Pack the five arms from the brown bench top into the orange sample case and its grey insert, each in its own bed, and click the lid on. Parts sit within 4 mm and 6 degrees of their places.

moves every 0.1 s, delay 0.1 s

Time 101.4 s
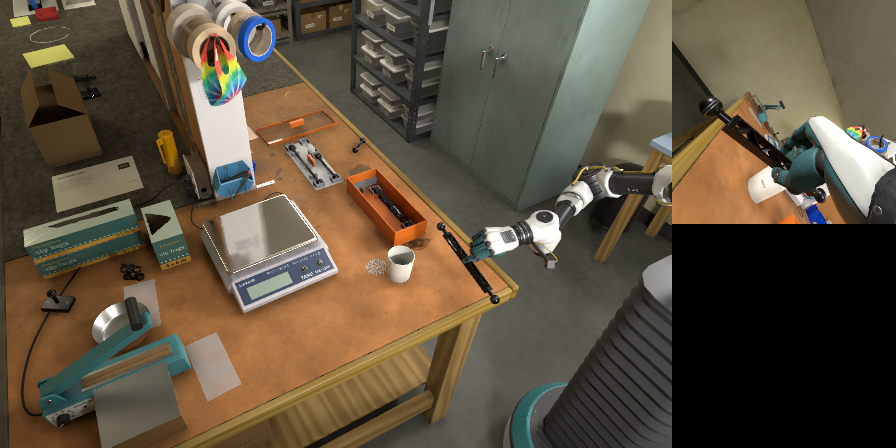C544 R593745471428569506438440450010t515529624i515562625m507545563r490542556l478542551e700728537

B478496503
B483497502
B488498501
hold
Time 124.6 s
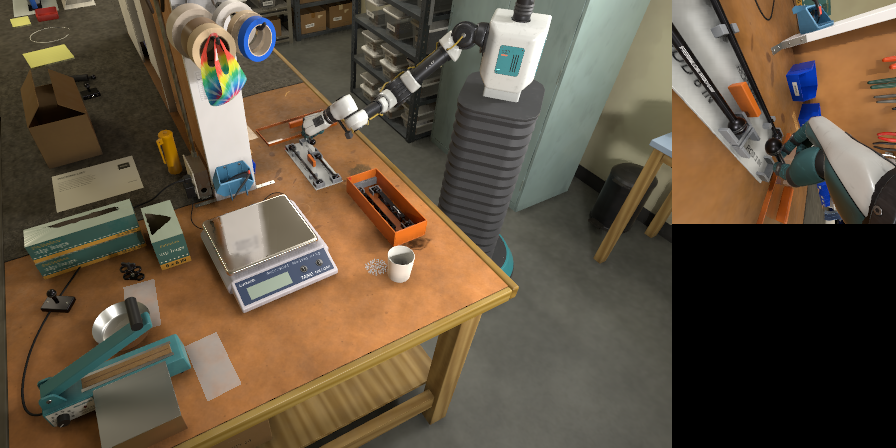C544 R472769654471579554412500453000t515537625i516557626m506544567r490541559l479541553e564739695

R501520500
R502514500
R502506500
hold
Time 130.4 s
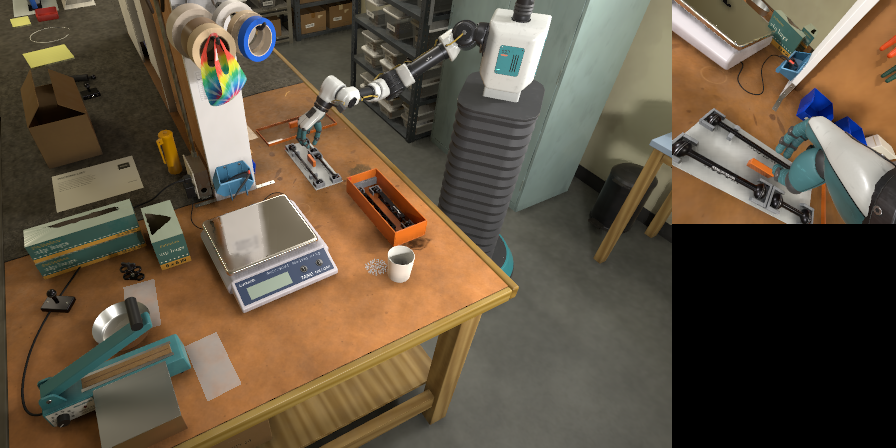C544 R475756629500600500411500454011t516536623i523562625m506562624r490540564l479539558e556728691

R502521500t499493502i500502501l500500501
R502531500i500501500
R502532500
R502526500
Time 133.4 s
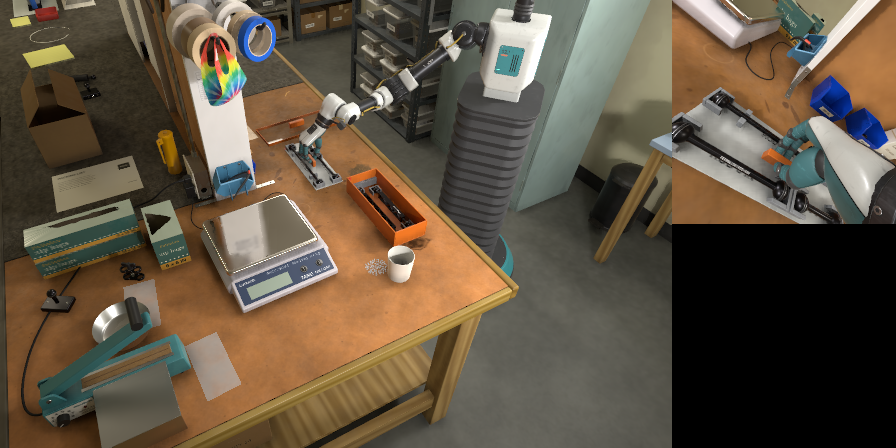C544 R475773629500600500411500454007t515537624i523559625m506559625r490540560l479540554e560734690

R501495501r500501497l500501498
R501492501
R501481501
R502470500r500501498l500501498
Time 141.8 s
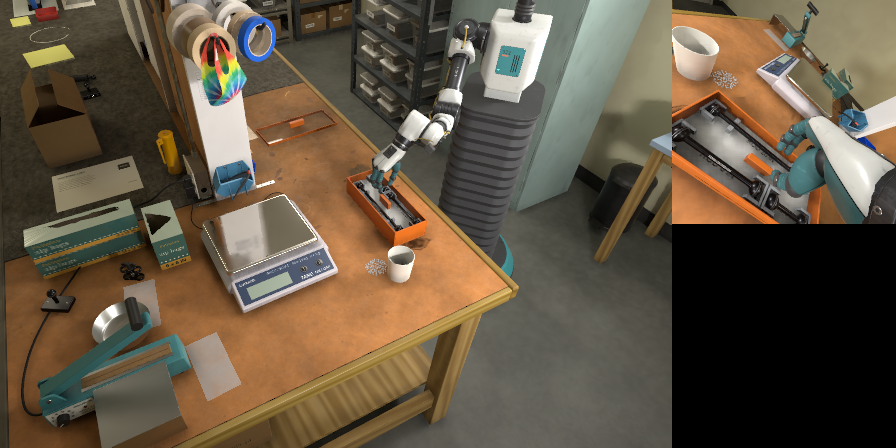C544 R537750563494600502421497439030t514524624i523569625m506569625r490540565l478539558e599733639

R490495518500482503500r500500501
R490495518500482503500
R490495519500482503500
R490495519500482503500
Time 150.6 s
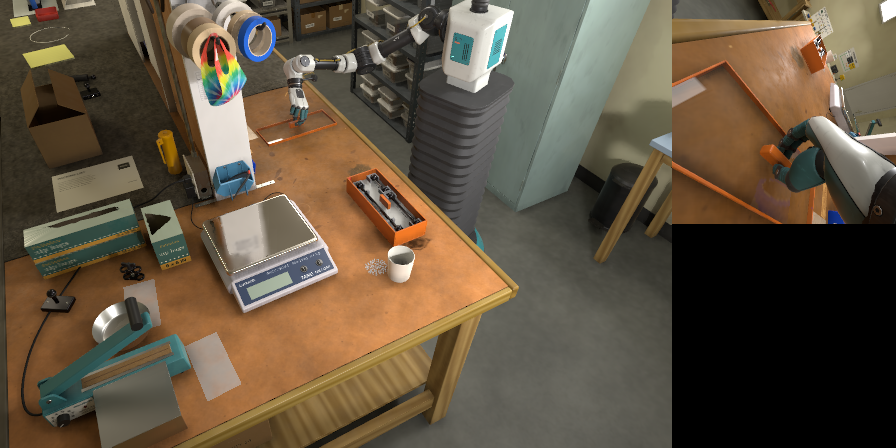C544 R457773695471594483550500414011t515534624i523559625m507559625r490540560l479540554e531729749

R502494500
R502487500r500501498l500501498
R502476500
R502463499
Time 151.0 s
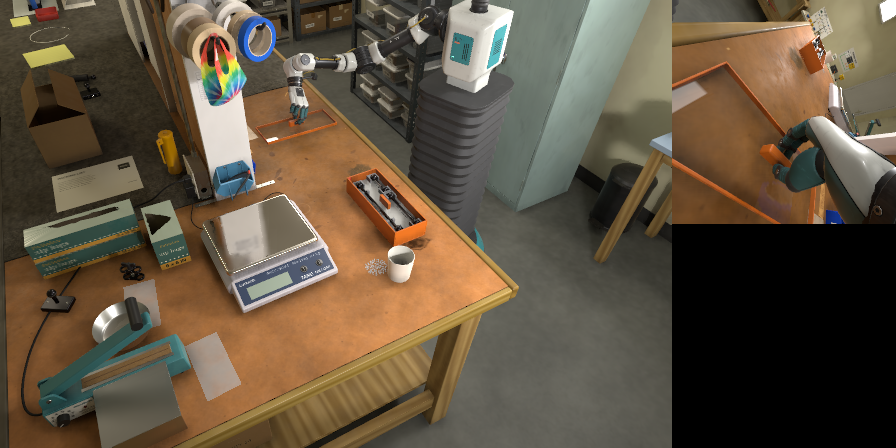C544 R457768694470594483550500414011t515534624i524560625m506559625r490541557l478541552e530728750

R502452499500502500500r500501499l500501499
R503452495500506500500
R506463489499512501500
R507477483499517501500t501518494r499501499
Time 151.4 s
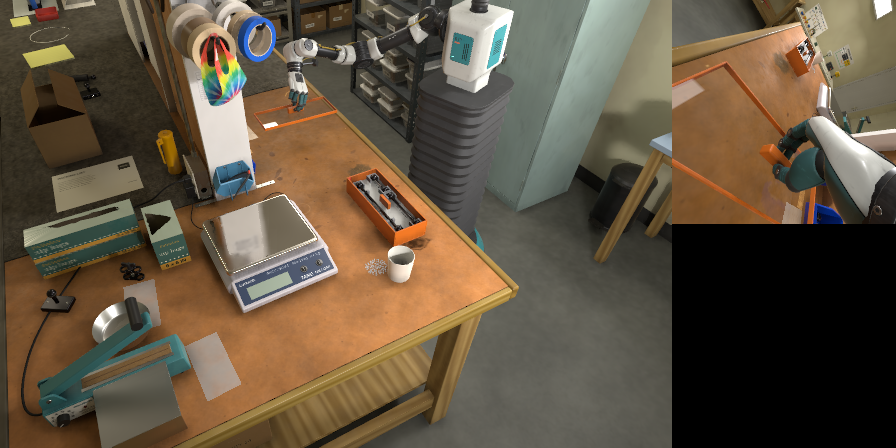C544 R458752692469594485543500410011t515534624i524560625m506559625r490542556l478542551e529724753

R508487482499520501500
R507492481499520501500
R507495482499519501500
R507495481499519501500
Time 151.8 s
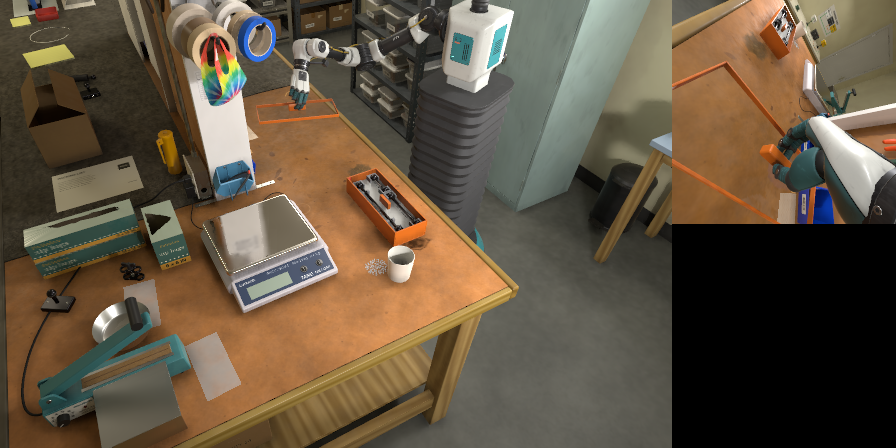C544 R460748685465593494516499401011t515534624i524560625m506559625r490543556l478542551e532729753

R508495482499519501500
R507495482499520502500
R507495482499520502500
R507494481499519502500
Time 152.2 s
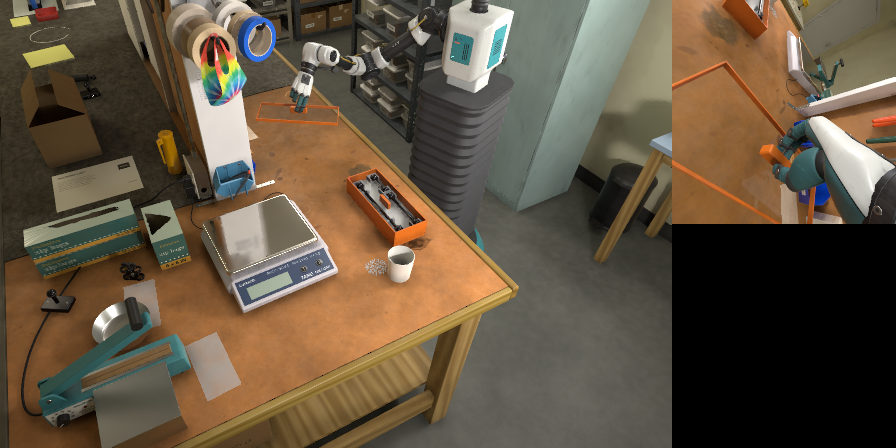C544 R462747678463593502489498401011t515534624i524560625m506559625r490543556l478542551e537737744

R507494481499519501500
R506494483499518501500
R506495485500517501500
R505496488500513502500
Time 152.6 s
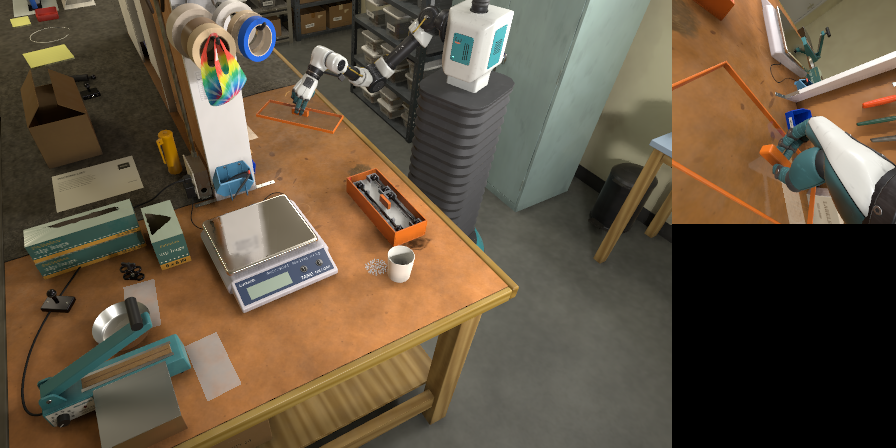C544 R464746671463592511463496407011t515534624i524559625m506559625r490543556l478542551e542743729

R504497492500508501500
R503496496500504501500
R502497499
hold
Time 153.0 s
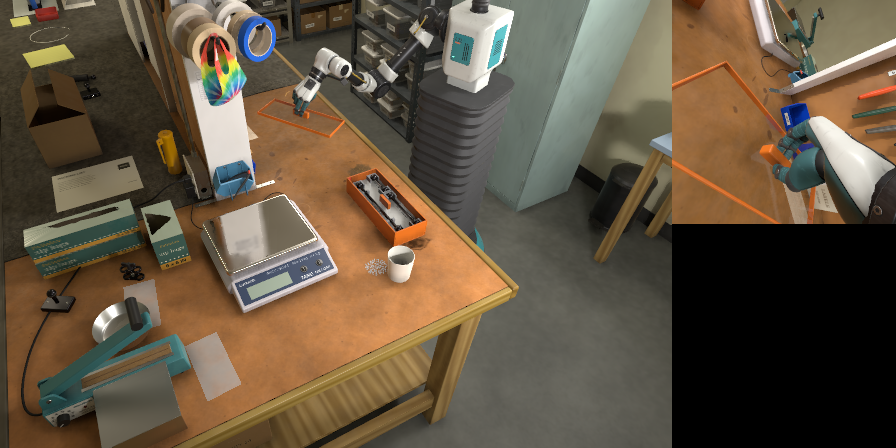C544 R464746669463592513456496410011t515534624i524559625m506559625r490543556l478542551e544744724

hold
hold
hold
B501507507
B503519518
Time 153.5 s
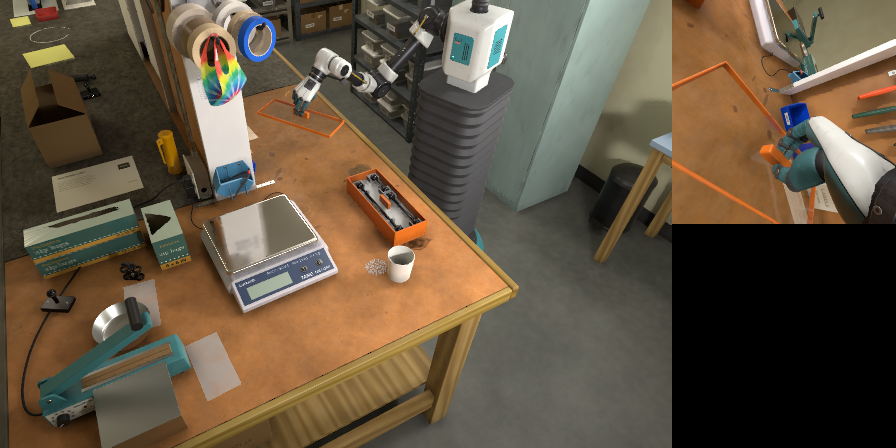C544 R465746668463592513457496410011t515534624i524559625m506559625r490543556l478542551e545744723

B504534531
B505546542
B506555550
B507561555
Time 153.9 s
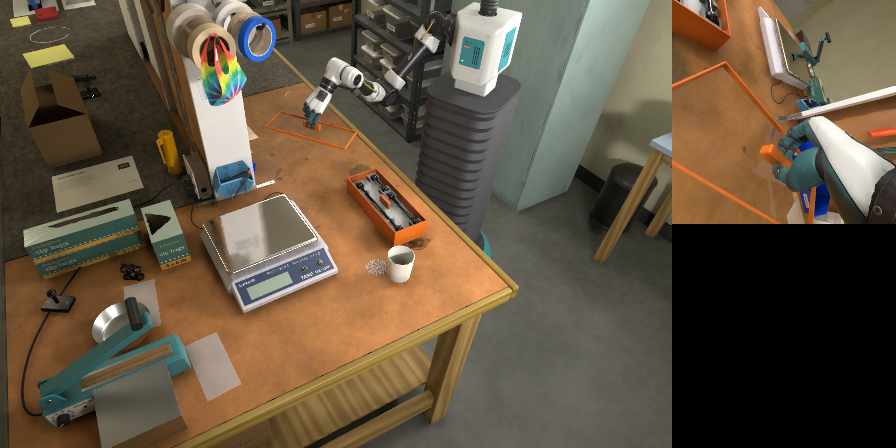C544 R483746635462592509468496405011t515534624i524559625m506559625r490543556l478542551e556745698

R500498502500501500500 B506562557
B506561556
R499498505 B505556552
B505546544
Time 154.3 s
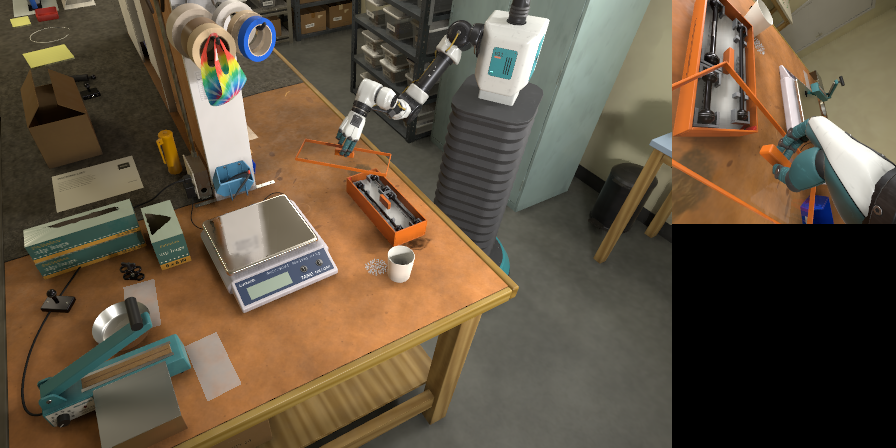C544 R514746592461592503483496402011t515534624i524559625m506559625r490543556l478542551e575744668

B504535534
B503523521
B501510508
hold
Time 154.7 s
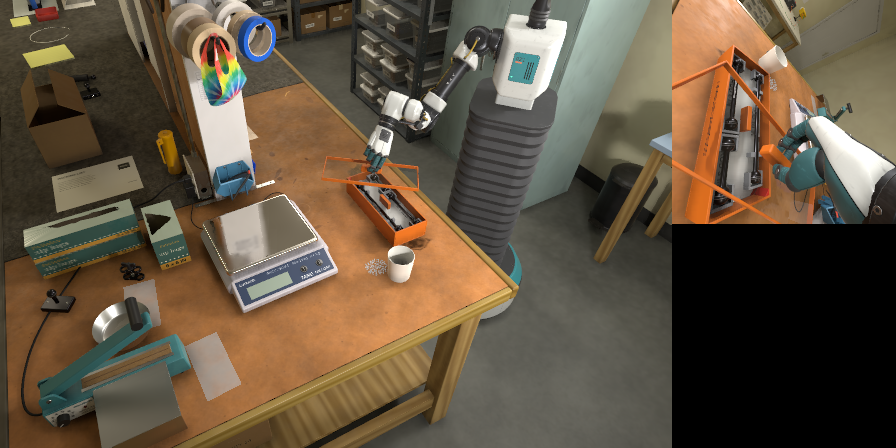C544 R530745576461592500490496401011t515534624i524559625m506559625r490543556l478542551e585744656

hold
hold
hold
hold
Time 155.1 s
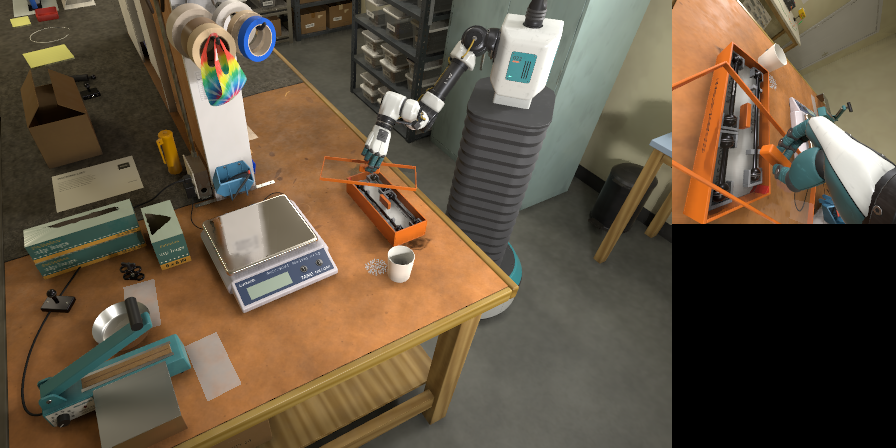C544 R528746578461592500489496401011t515534624i524559625m506559625r490543556l478542551e585744656

hold
hold
hold
hold
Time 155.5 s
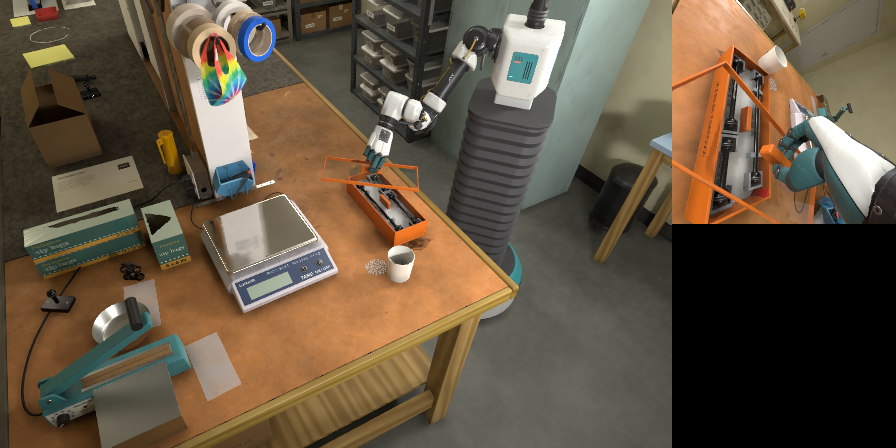C544 R529746577461592500489496401011t515534624i524559625m506559625r490543556l478542551e585744656

hold
R503497499500502500500
R505497496500504500500
R508498493499509501500
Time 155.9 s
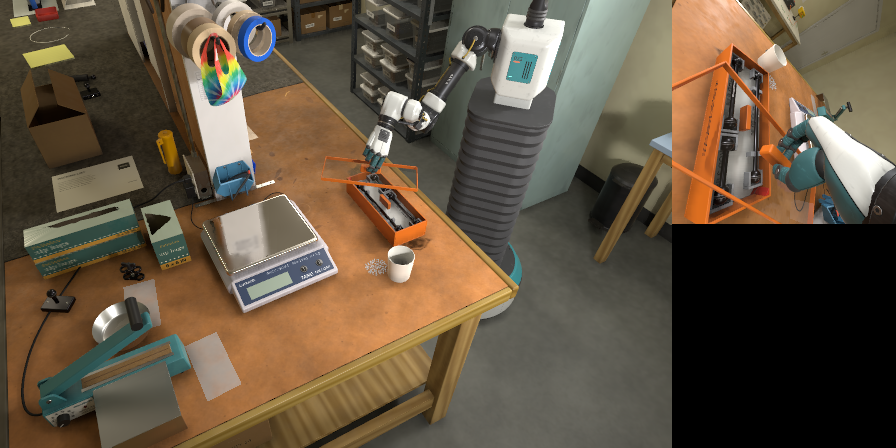C544 R529746577461592501487496401011t515534624i524560625m506559625r490543556l478542551e586744654

R509499491499513501500
R511499488499516501500
R512499487499518501500
R513500486499520501500
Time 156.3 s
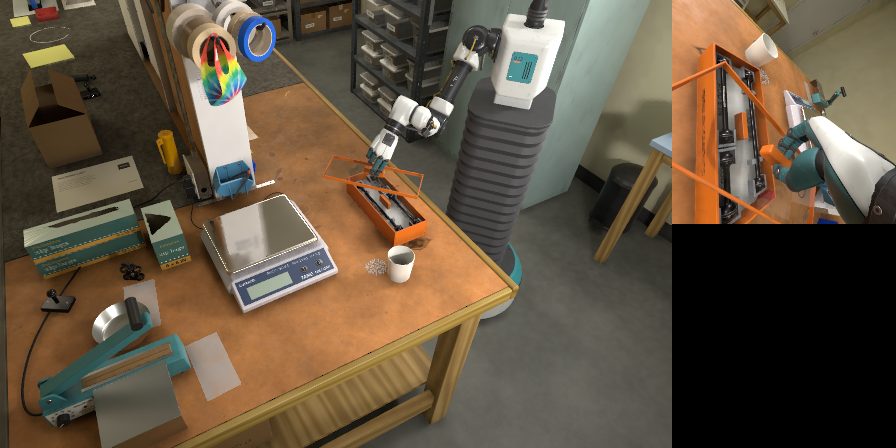C544 R533746572462592508466494406011t515534624i524559625m506559625r490543556l478542551e596745645

R512499486499520501500
R512499486499520502500
R512499486499520502500
R512500486499519501500
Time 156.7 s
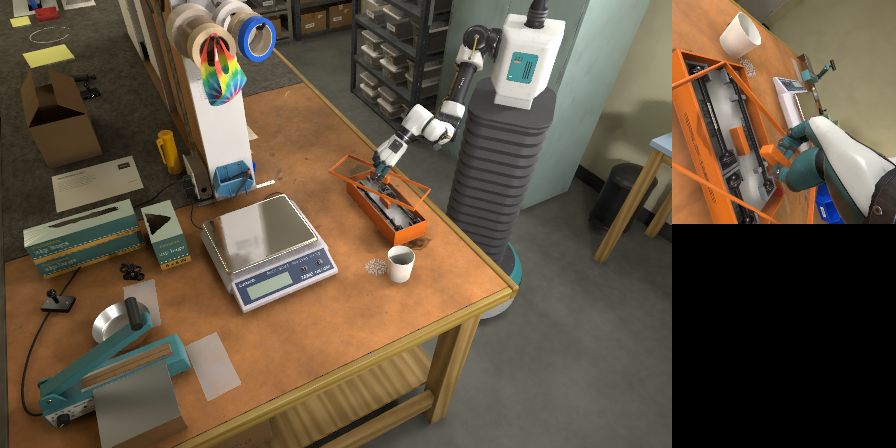C544 R537747566464592518441492420011t515534624i524559625m506559625r490543556l478542551e606743635

R511499486499519501500
R511499486498519501500t500518494
R512499486498519501500
R511499488499518501500
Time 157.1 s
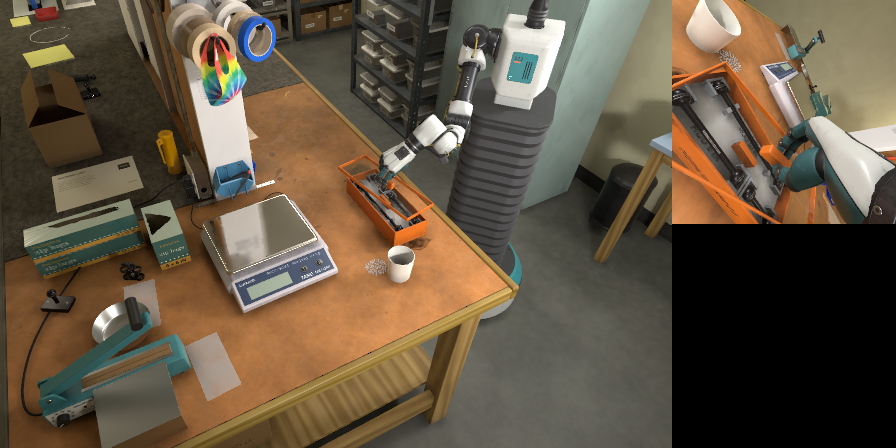C544 R541748561469592525421490439011t515534624i524559625m506559625r490543556l478542551e612737627

R510499490500515501500
R507498493499511501500
R505498496499507501500
R503498499
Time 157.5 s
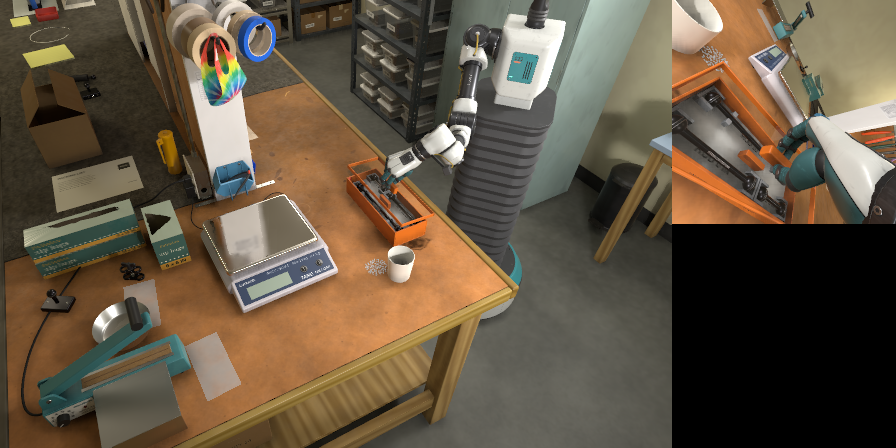C544 R544748557473592529412488453011t515533624i524559625m506559625r490543556l478542551e614732622

hold
hold
R502503501
R502507501499501499500
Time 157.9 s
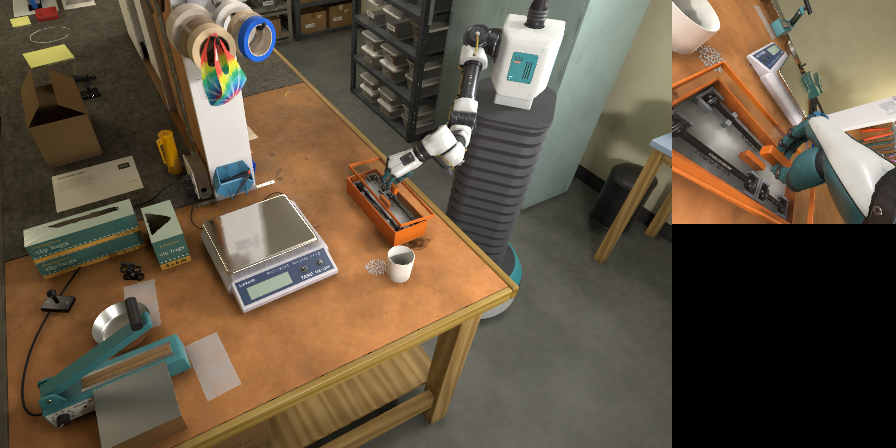C544 R544749557473592529412488454011t515533624i524559625m506559625r490543556l478542551e614732622

R502509501
R501507501
R501507501
R501506501
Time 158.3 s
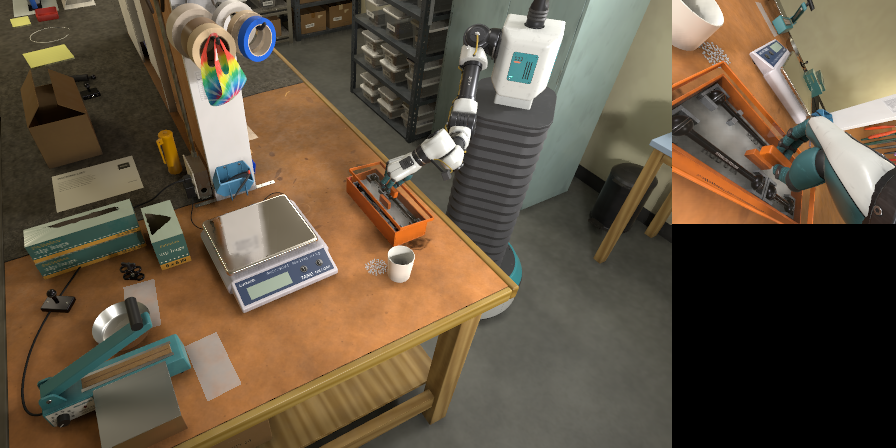C544 R544753557474592529411489455011t515533624i524559625m506559625r490543556l478542551e614733623

R501503502
R500500504
R499498505
R499498505
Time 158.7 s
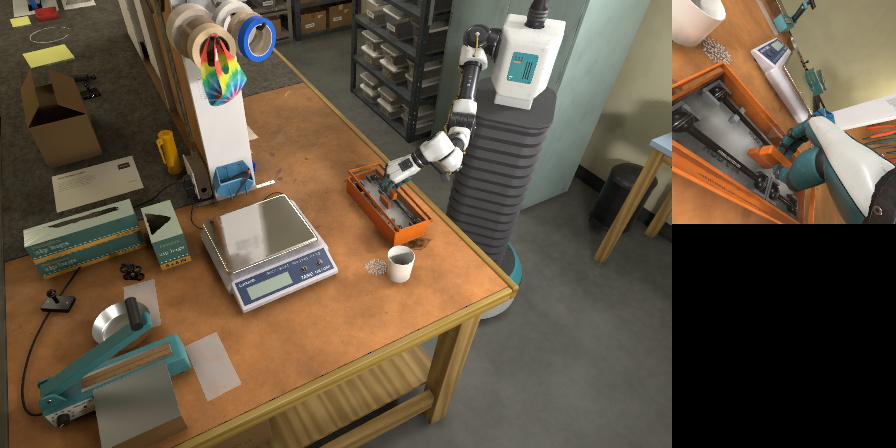C544 R543755559474592529411489455011t514533624i524559625m506559625r490543556l478542551e614734624

R500499504499500500500
R501500503498500499500
R500501502497500499500
R499501501497500499500
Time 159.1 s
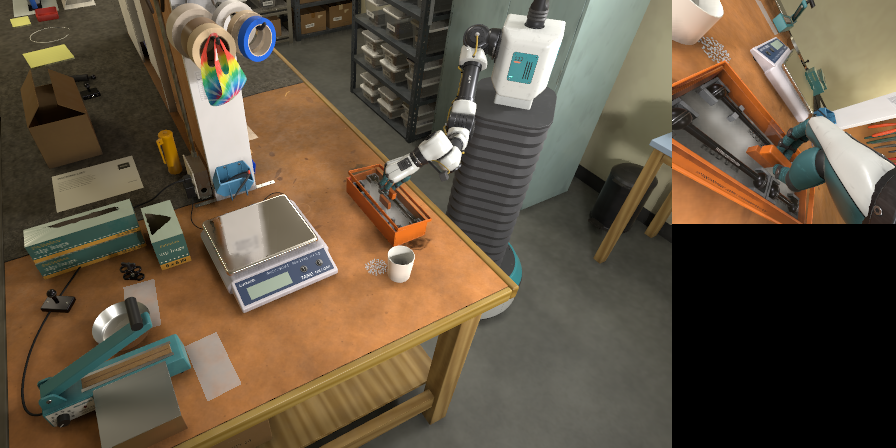C544 R543756559475593526411489455011t515534624i524559625m506559625r490543556l478542551e613736625

R498500499
R497498498
R496497497
R496497497
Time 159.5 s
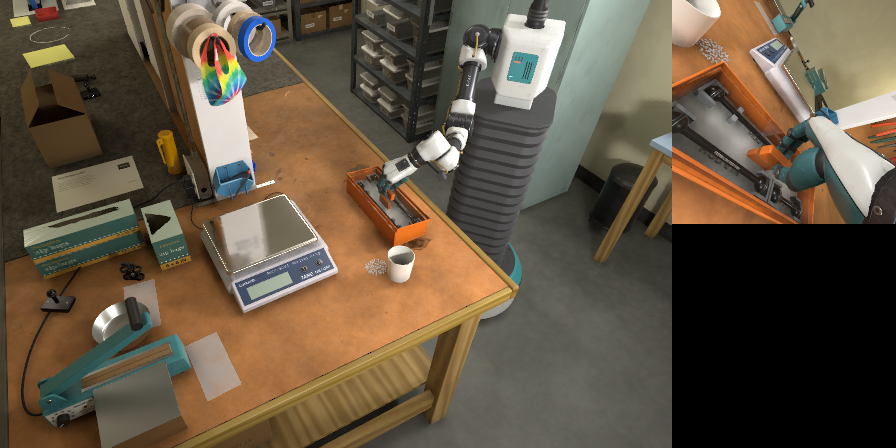C544 R541756558475594525411489455011t515533624i524559625m506559625r490543556l478542551e612735625

R498498498500500499500t502519494
R499498498501500498500
R500499499502500497500
R500501499503500495500
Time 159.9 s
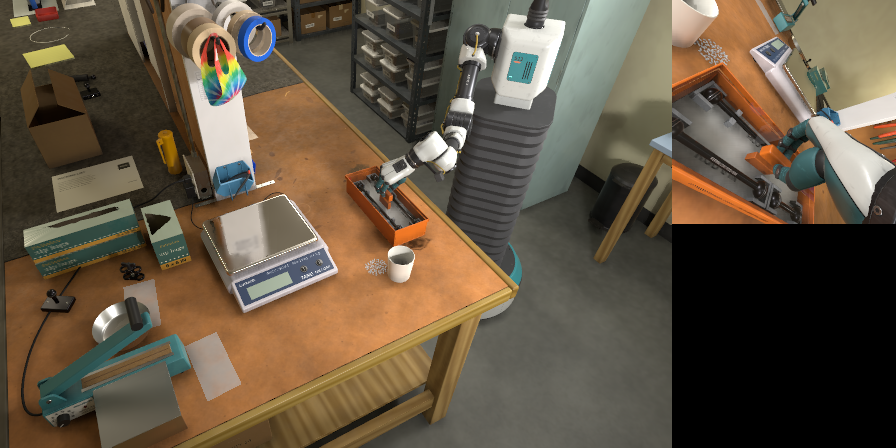C544 R540757558478594527411492455011t515534624i524559625m506560625r490543556l478542551e610733623

R500502500503500494500
R500500500502500495500
R500500500501500497500
hold
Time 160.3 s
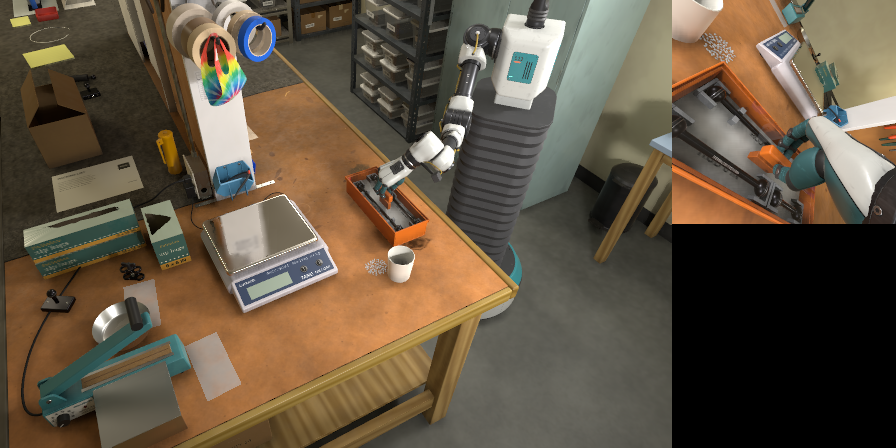C544 R540758557485594529411499455011t515534624i524559625m506560625r490543556l478542551e608729622

hold
R501504500
R501508500
R501511501
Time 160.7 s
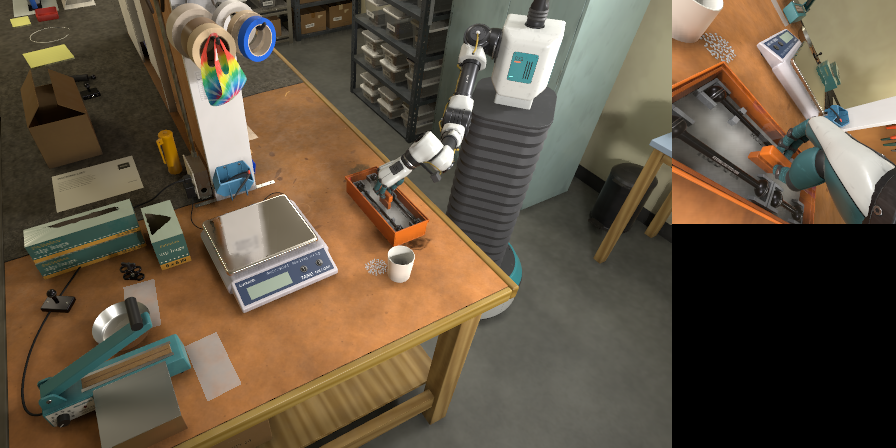C544 R540758557484594529411499455010t514533624i523559625m506559625r490543556l478542551e608729622

R501514501
R501514501
hold
hold
